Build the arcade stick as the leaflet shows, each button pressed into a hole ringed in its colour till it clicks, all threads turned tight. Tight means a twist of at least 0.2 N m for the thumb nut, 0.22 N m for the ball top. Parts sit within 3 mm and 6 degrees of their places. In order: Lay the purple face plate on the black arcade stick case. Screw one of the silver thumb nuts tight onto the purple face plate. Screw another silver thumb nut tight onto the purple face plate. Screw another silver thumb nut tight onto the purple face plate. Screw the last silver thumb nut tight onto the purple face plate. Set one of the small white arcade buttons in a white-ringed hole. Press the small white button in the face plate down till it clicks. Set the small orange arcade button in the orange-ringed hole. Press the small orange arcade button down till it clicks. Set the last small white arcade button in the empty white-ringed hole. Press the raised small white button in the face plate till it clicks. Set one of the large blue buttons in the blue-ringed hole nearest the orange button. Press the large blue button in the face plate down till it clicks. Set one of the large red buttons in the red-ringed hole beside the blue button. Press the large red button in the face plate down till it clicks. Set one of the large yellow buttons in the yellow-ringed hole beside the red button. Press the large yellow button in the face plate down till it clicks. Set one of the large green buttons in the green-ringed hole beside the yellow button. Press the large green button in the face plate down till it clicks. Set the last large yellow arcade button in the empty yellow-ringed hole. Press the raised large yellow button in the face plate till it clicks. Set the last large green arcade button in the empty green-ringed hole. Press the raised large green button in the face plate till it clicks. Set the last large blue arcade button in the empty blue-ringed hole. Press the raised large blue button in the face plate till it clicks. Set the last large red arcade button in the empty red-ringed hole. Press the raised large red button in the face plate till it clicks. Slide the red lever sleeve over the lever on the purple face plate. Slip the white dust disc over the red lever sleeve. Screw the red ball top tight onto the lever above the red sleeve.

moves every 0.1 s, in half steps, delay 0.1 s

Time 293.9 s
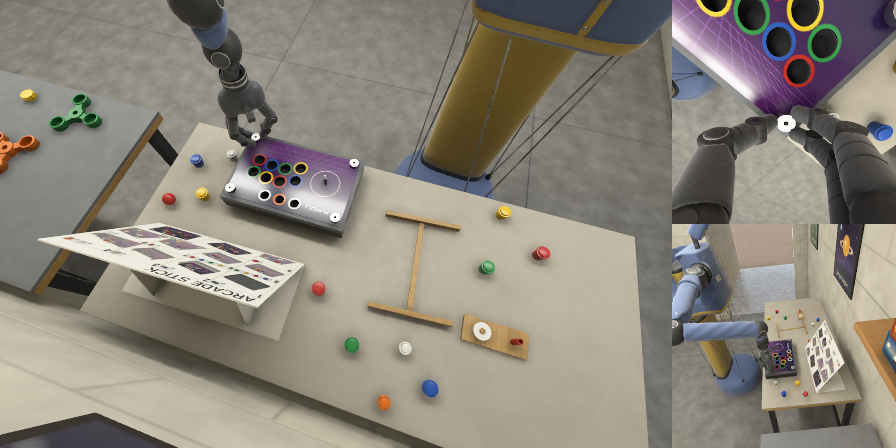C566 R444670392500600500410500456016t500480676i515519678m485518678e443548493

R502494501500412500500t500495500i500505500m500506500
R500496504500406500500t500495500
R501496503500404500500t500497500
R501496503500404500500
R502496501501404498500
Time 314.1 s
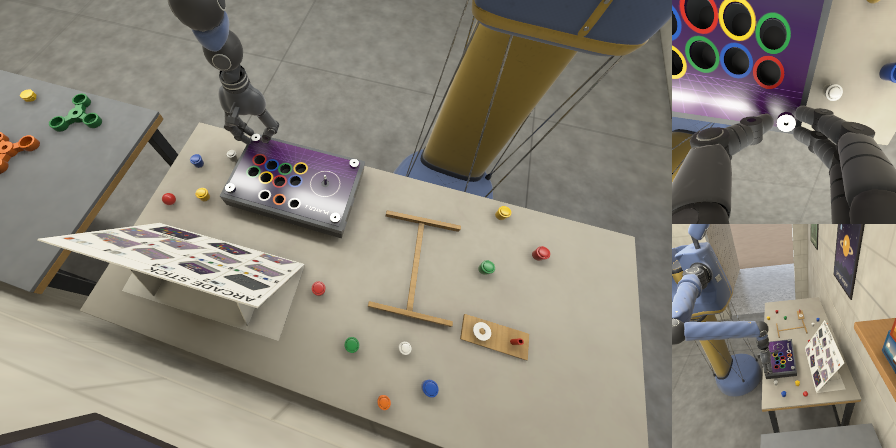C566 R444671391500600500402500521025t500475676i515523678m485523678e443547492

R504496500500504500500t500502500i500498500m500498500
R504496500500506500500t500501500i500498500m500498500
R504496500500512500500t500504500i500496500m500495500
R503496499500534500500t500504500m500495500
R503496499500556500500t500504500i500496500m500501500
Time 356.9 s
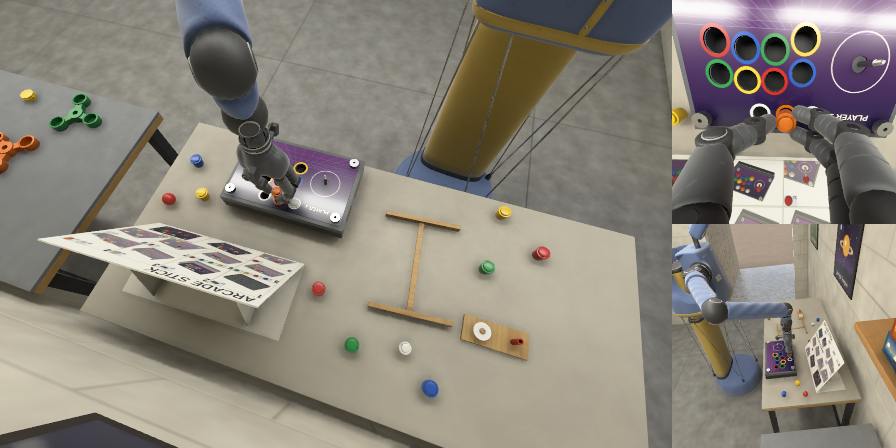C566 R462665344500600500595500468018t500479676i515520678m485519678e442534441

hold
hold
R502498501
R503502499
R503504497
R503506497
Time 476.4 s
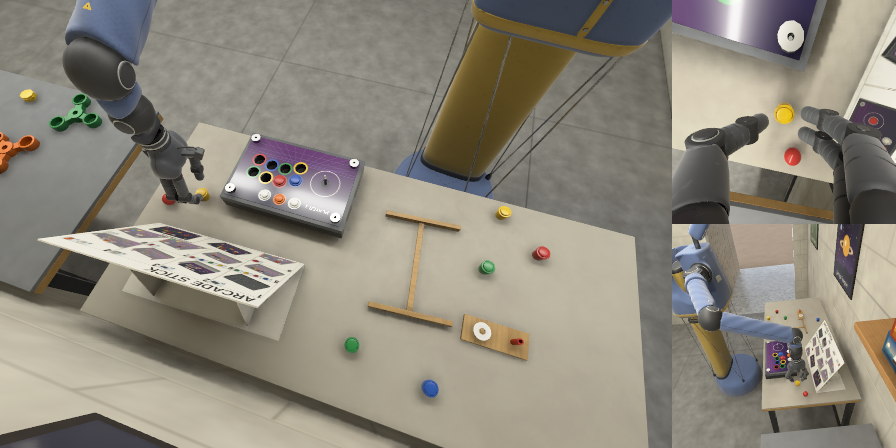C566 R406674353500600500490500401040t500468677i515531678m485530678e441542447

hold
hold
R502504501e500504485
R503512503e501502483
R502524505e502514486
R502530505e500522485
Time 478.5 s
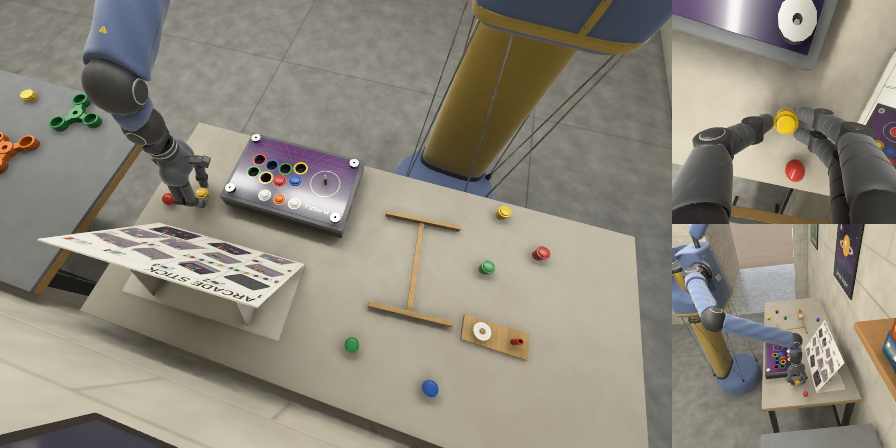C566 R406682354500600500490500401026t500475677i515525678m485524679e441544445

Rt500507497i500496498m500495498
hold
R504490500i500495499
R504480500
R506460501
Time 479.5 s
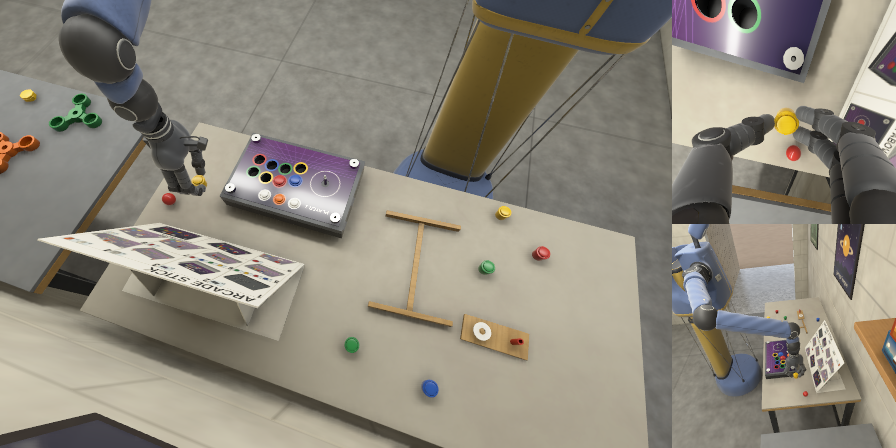C566 R414663355499600499490499401024t500477676i515524677m485523677e440537454

R597464517e499496528
R613478516e499498522
R618496520e500502515
R611502517
R594510516
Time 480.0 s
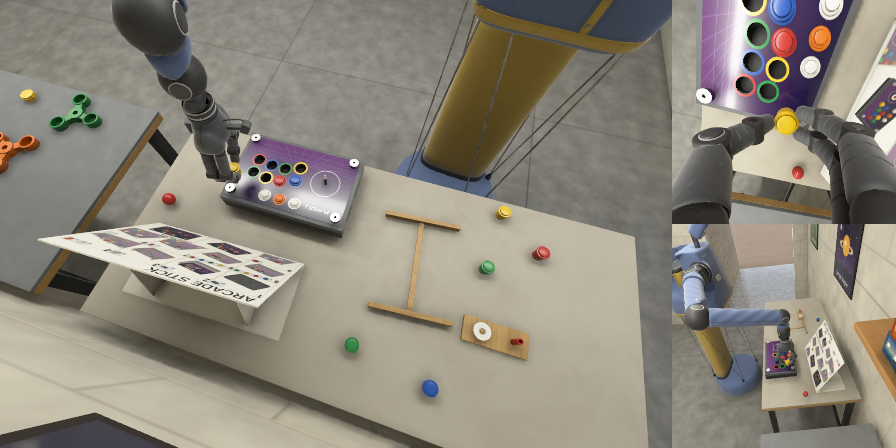C566 R441658359499600499489499401024t500477676i515524677m485523677e440536461

R576518512
R551520509
R529520504
R514518504
R507512503
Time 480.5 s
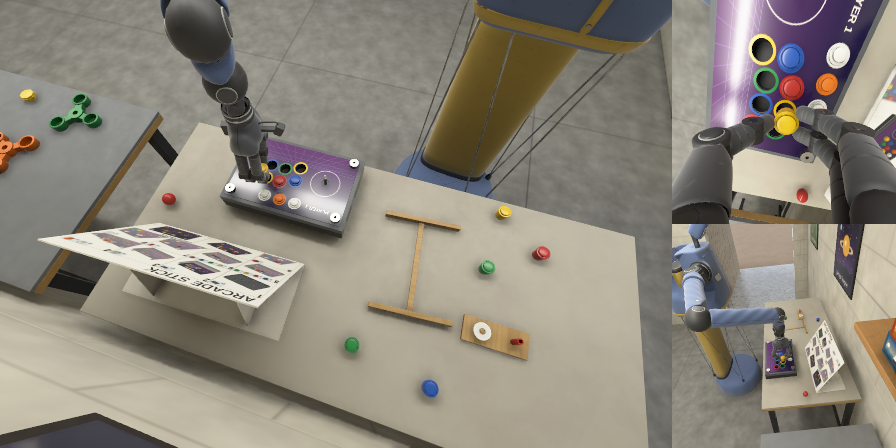C566 R453664361500600500489500401024t500477676i515524677m485523677e440538461

R504504502
hold
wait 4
R502498501
R501502503
R501506503
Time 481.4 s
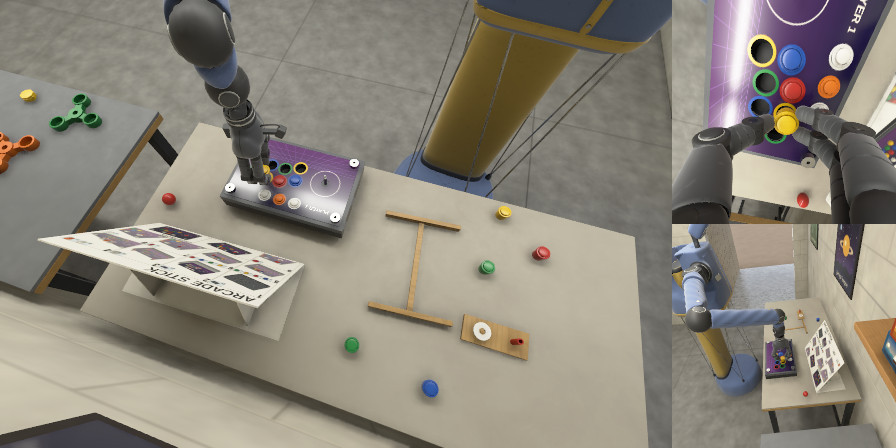C566 R453665361500600500489500401024t500477676i515524677m485523677e440539460

R501506503
R502506501
R504506502
R504506502
R504506502
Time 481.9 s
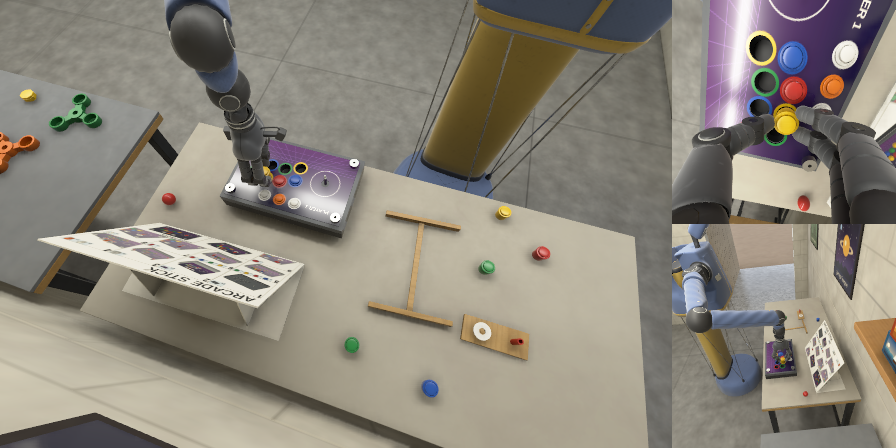C566 R453668361500600500489500401024t500477676i515524677m485523677e440540460

R502504501
R502504501
R502502501
R504500502
hold
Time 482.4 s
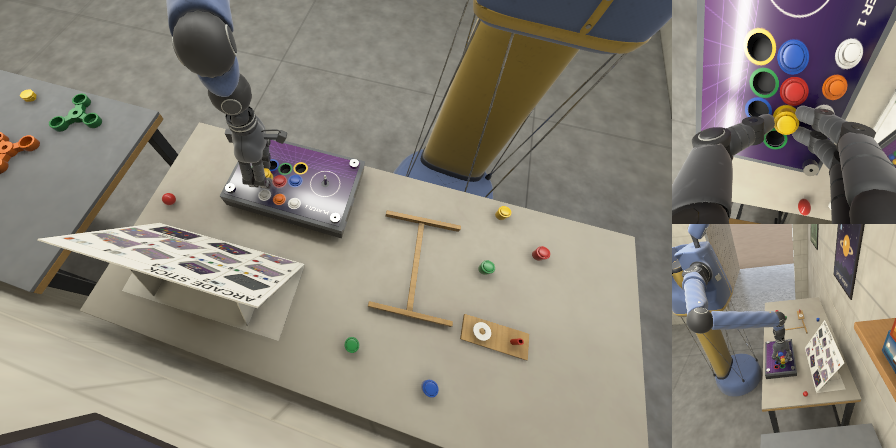C566 R452670361500600500489500401024t500477676i515524677m485523677e440540460

hold
hold
Rt500503499i500498499m500498499
Rt500499500i500499500m500499500
Rt500498500i500501500m500501500
Rt500497500i500503500m500503500
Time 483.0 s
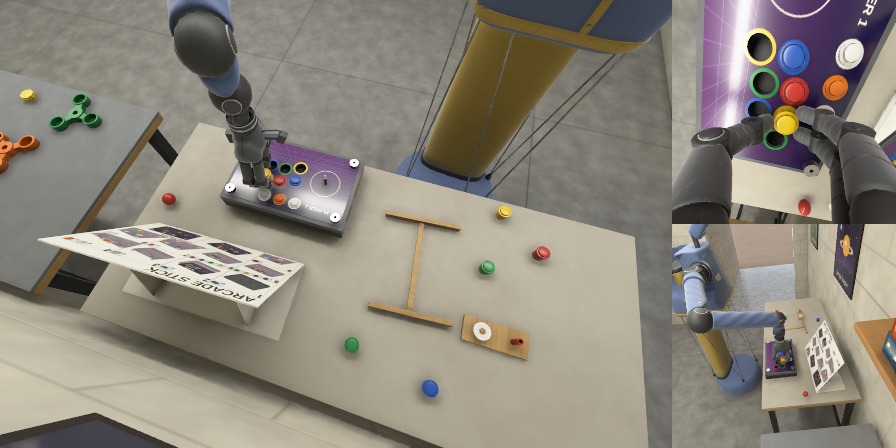C566 R453670361500600500489500401026t500475676i515525677m485524677e440540460

hold
Rt500499500
R502494501t500498500
R502490501m500501500
R502484495499500502500i500500501e499492497
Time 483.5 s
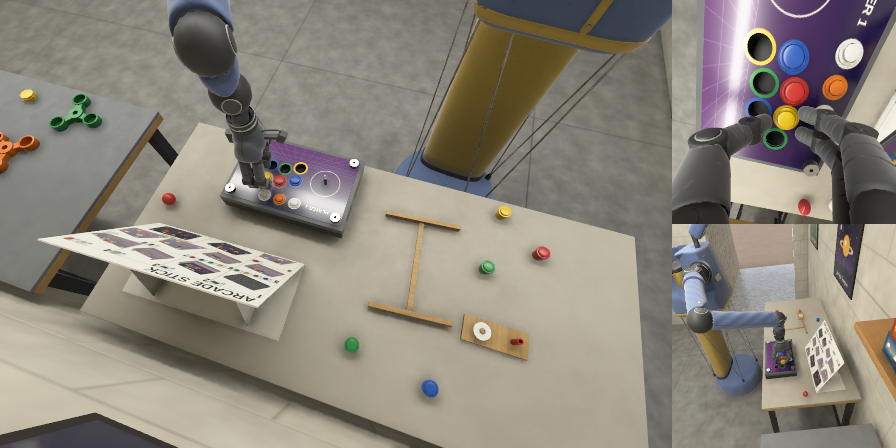C566 R452669361500600500489500401032t500472676i515527677m485527677e440540460

R502480486496500500500t500499501m500501501e502492496
R501482474493500501500
R500490470490500502500
R501496472488500501500
R501504483487500501500
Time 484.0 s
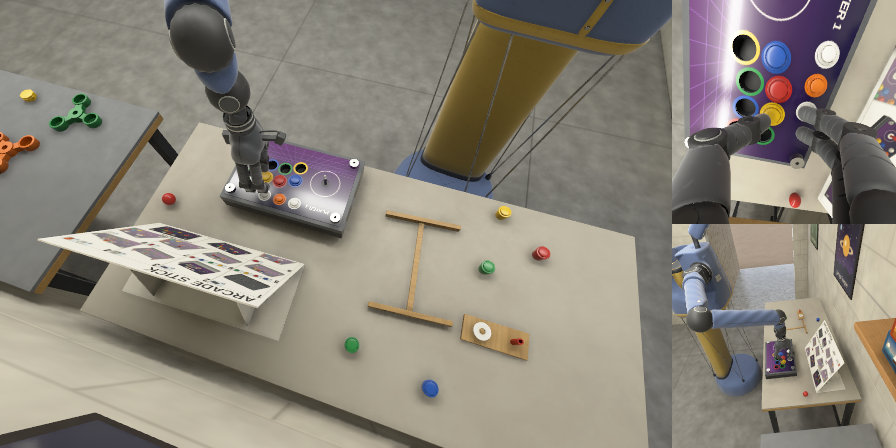C566 R452667355499600493490493401034t500471677i515528678m485528678e440539460

R501506492488500501500i500501500
R503506499490500502500
R504508502493500501500t500499500
hold
R503508499
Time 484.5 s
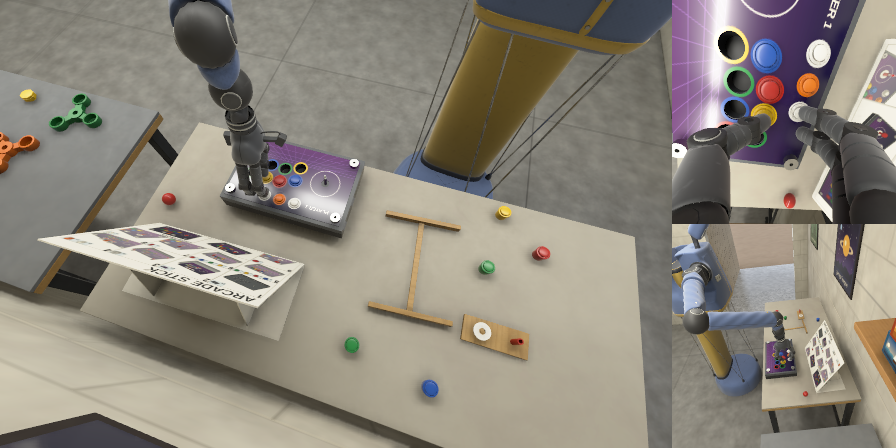C566 R452668354498599487489487401034t500471676i515528678m485528678e440540464

hold
hold
hold
R504496502t500497501i500502500m500503500
R505486498t500496501
R516478488
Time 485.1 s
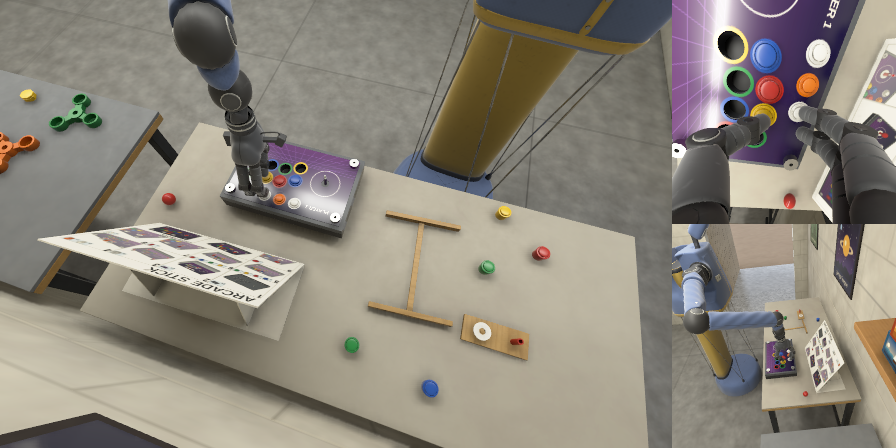C566 R452667353499599487489487401037t500469677i515529678m485529678e440540464

R530474472t500499500
R551480450500500500500t500501500e503486435
R567486429502500501500e506488408
R579492412504500500500e510496384
R584498406504500500500e517504378
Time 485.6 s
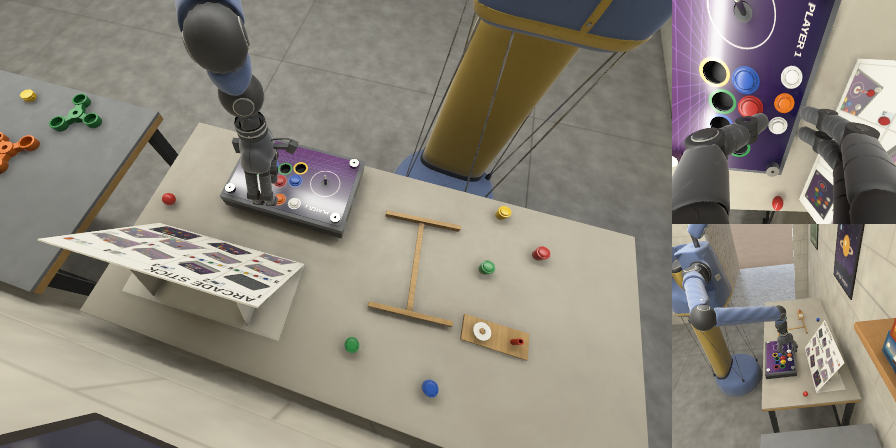C566 R463664341498599487490487401040t500468677i515530678m485531678e441538446

R584492400503500499500e522496372
R582498401504500500500e529502373
R576492394e539500368
R575500391504500500500e547510365
R568496388504500500500e550506373
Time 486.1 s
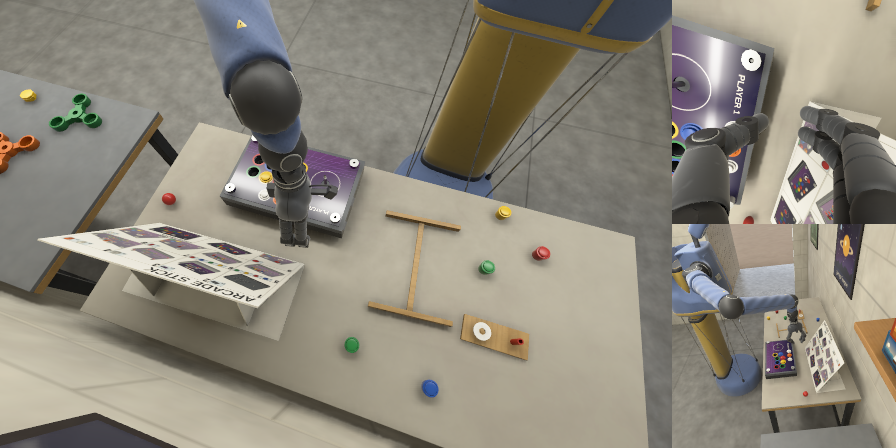C566 R484664314499600491489491401040t500468677i515530678m485531678e449538411

R564492382
R559500384504500502500
R555498382504500502500
R553498381503500499500e580510385
R551500385503500499500e583510388
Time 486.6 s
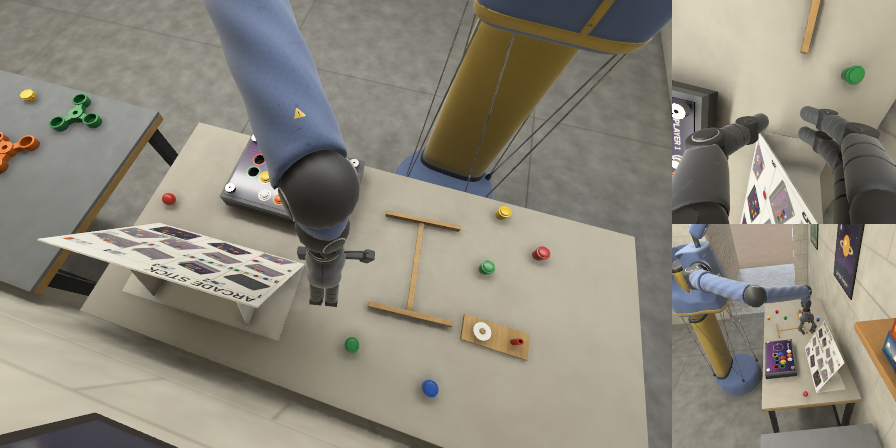C566 R499663282500600496489496401040t500468677i515530678m485531678e467539379

R548506392502500501500e586520396
R542512407501500503500e583524408
R533530431501500503500e572534427
R524530452500500500500e556530448
R513530475500500500500
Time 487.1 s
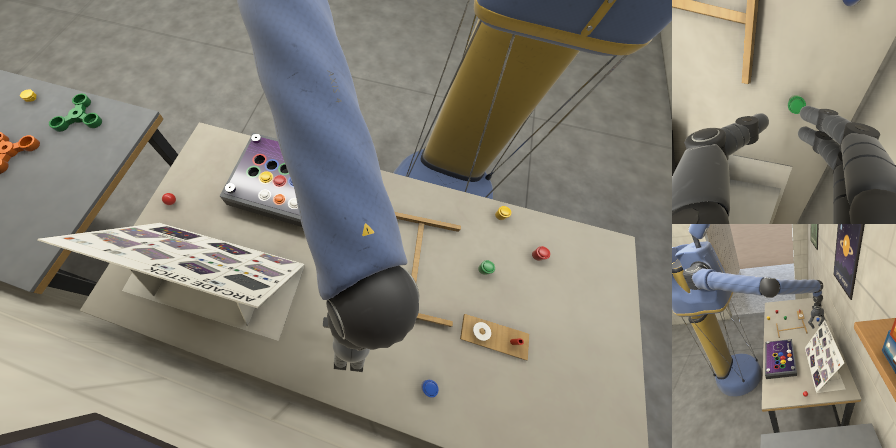C566 R509668258500600500489500401040t500468677i515530678m485531678e487544357

R506528492
R503520499
R500508500
hold
R503500503
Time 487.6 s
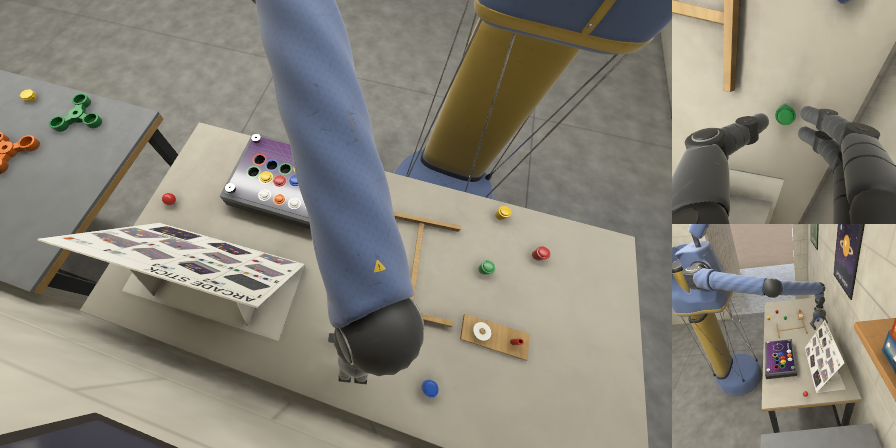C566 R510674255500600500489500401040t500468677i515530678m485531678e489547355

hold
hold
hold
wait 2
R501496503
hold
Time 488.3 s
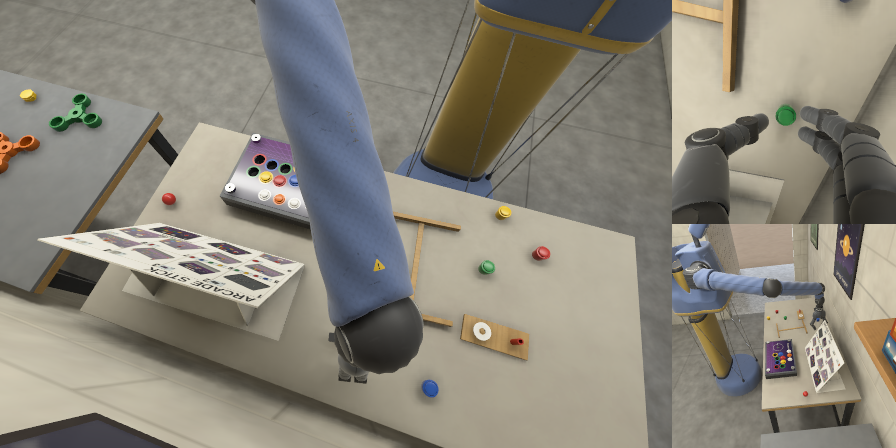C566 R510674256500600500489500401040t500468677i515530678m485531678e489547356

hold
hold
R499506502
R497514501
R497524501
R500530500
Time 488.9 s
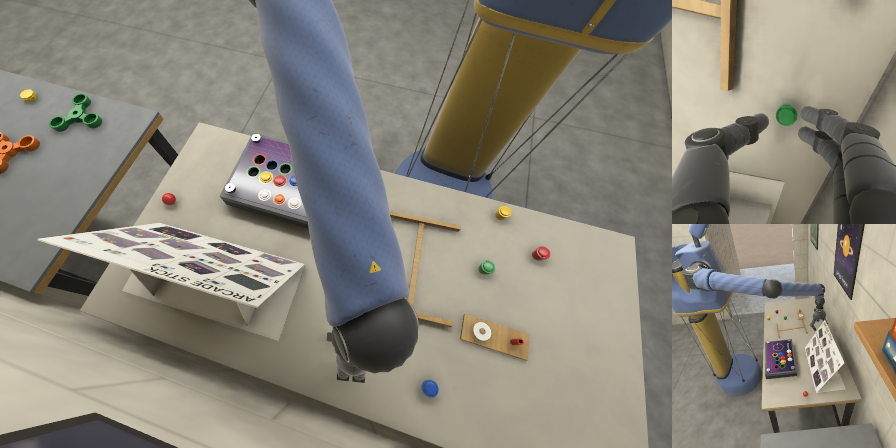C566 R509677256500600500489500401040t500468677i515530678m485531678e489549355

R500526500
R502518501
R503510503
R503504503
R504498502
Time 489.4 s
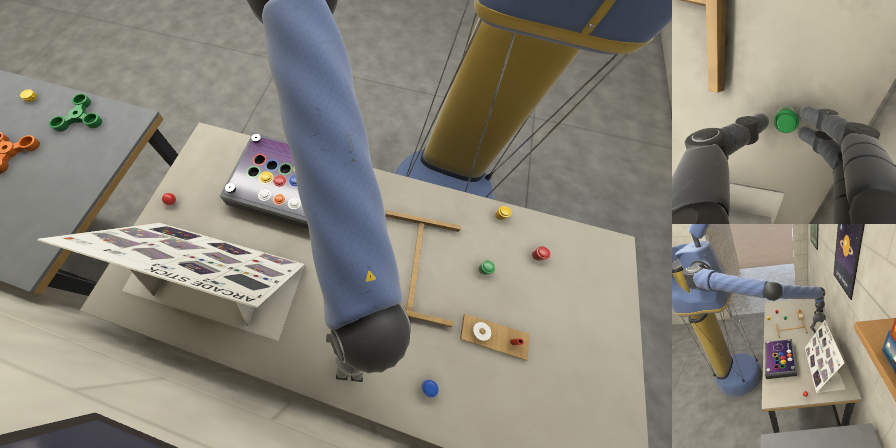C566 R509682256500600500489500401040t500468677i515530678m485531678e490553355

hold
R504498502
hold
Rt500505500i500495500m500495500
Rt500511500i500494500m500489500
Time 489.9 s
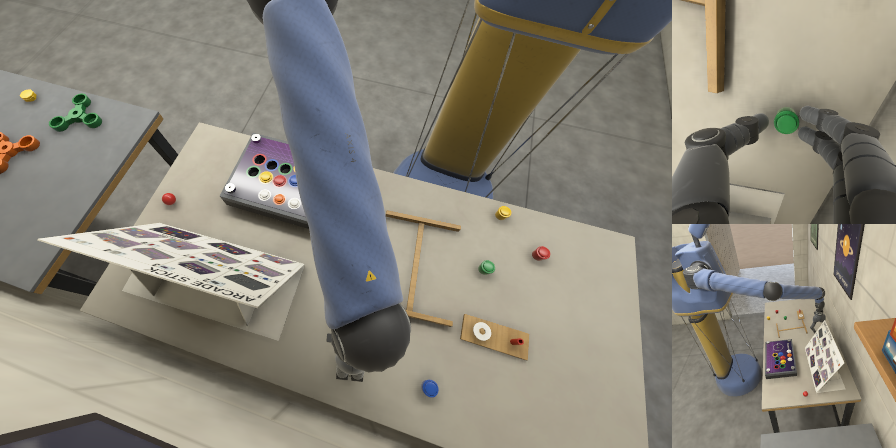C566 R509683256500600500489500401038t500469677i515529678m485530678e490553355

Rt500506500i500494500m500494500
Rt500506500i500494500m500494500
Rt500503499i500498499m500498499
Rt500506498i500496498m500496498
Rt500508497i500494498m500494498
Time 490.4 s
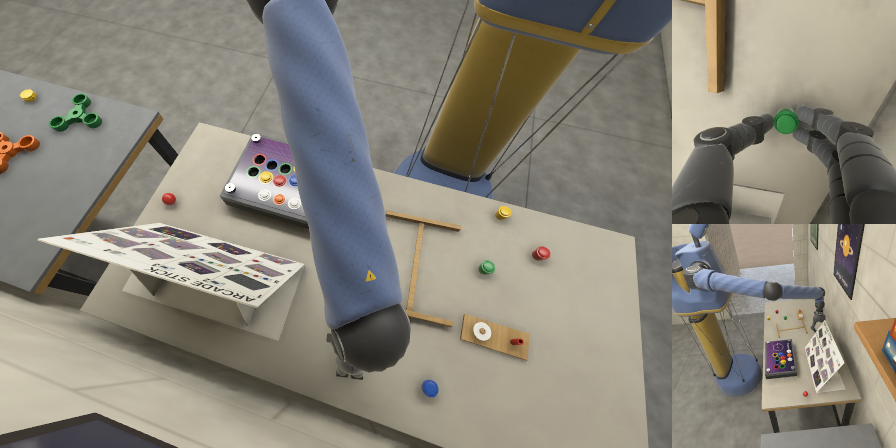C566 R509682256500600500489500401025t500476677i515525678m485523678e490553355

Rt500508497
R502494501t500508497i500493498m500494498
R502484501
R501470503
R500448511e490470502
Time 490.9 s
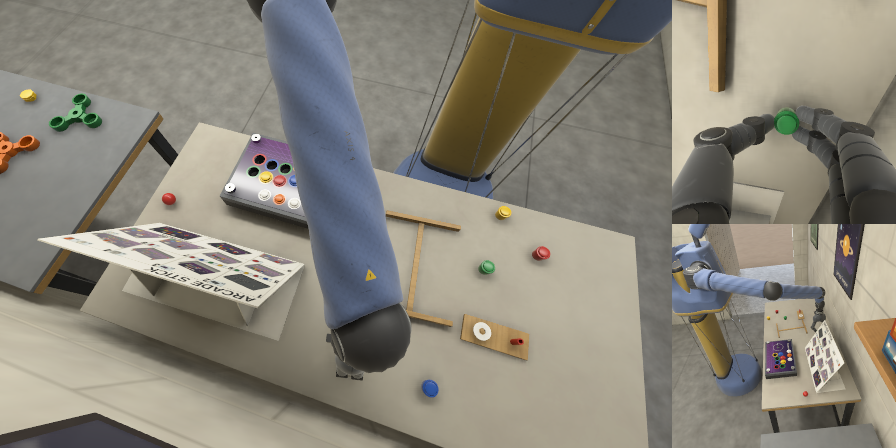C566 R509680256500600499489500401024t500477676i515524678m485522678e490551355

R495430522
R483420543
R472426567
R460448594
R453464610503504499500e424476587
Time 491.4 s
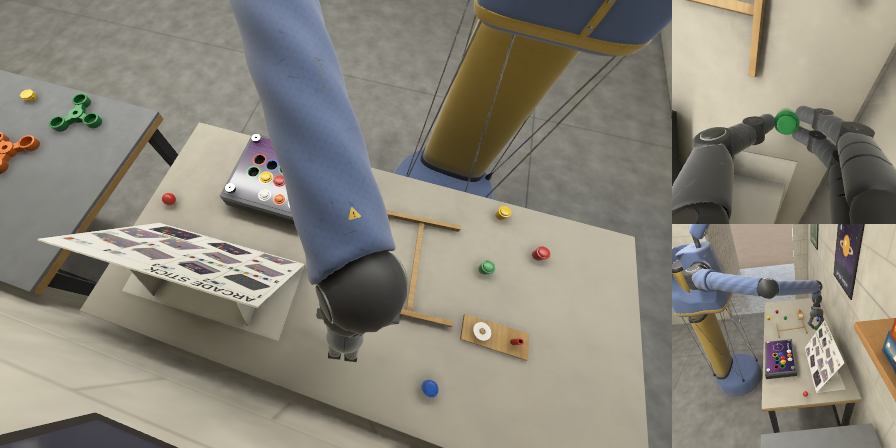C566 R503663269500600499489499401023t500477676i515524678m485522678e475540369

R450482622503506499500e424482595
R449492624503508499500
R449498624503508499500
R447498623503510499500
R446498621502512501500e442502610
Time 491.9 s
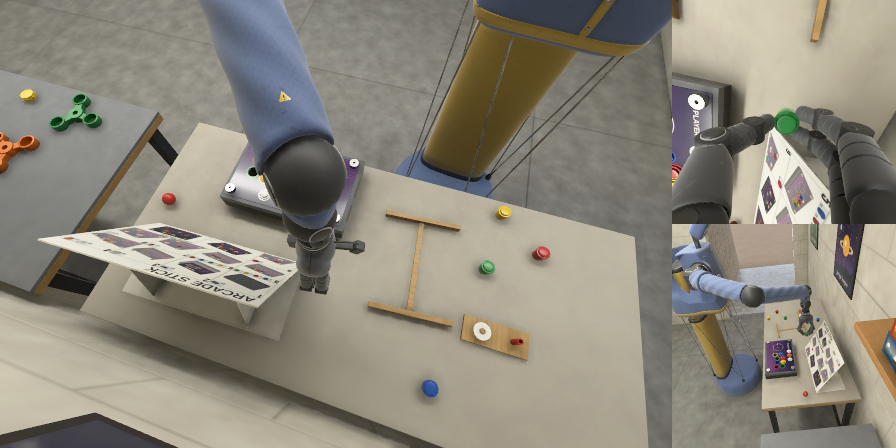C566 R489661301500600499482499402023t500477676i515524678m485522678e456537397

R442498621502512501500e448496612
R436496618503512499500
R433498617503512499500
R429498611503514499500
R426496607500514500500
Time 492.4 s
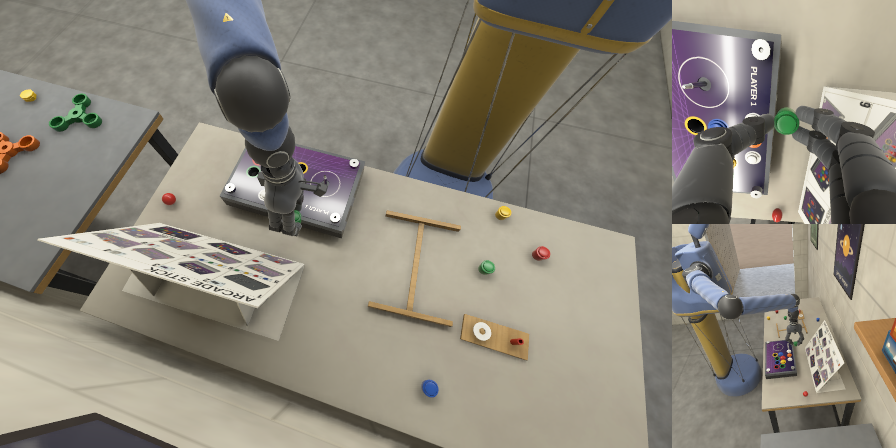C566 R472661331500600500471500404023t500477676i515524678m485522678e444537429

R423498604500512500500
R421498603502512501500e485500607
R425498594502512501500e491494594
R435498583502510501500
R446502568502510501500
